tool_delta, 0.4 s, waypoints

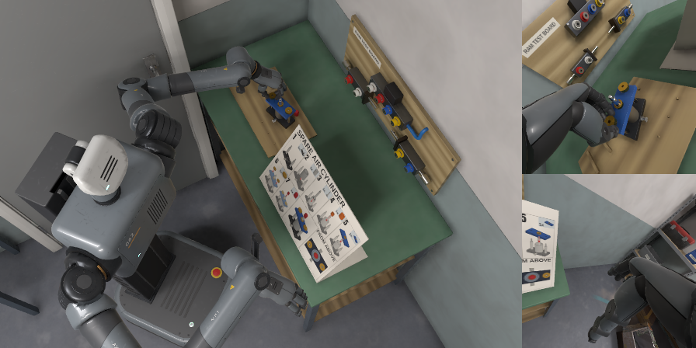R 3 1449 292, 0 100 0, 91 0 -41, 96, tips 17 -13 122, 29 106 124, 6 107 125, -18 107 121. L -23 1637 1031, 0 100 1, -100 0 -1, 17, tips 17 -31 123, 25 -64 124, 6 -65 124, -13 -40 59. Camera 1745, -3 91 40, 100 4 0

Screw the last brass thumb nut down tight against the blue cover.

R499500500 L501499497500500468506t500504500i500496500m500496500r500500501
